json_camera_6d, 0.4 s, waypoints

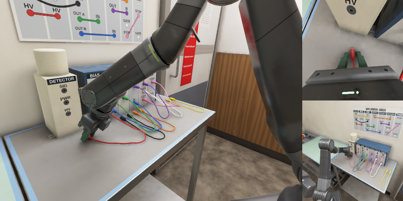R -229 127 559, -50 73 46, 33 -33 88, 28. Base. Camera 345, 3 -93 -36
{"arm": {"position": [-0.229, 0.127, 0.559], "rotation": [-0.799, -0.596, 0.081, 0.334, -0.328, 0.883], "gripper": 0.028}, "base": [0.000, 0.000, 0.000]}

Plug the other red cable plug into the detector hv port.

{"arm": {"position": [-0.228, 0.130, 0.560], "rotation": [-0.798, -0.597, 0.083, 0.336, -0.327, 0.883], "gripper": 0.000}, "base": [0.000, 0.000, 0.000]}
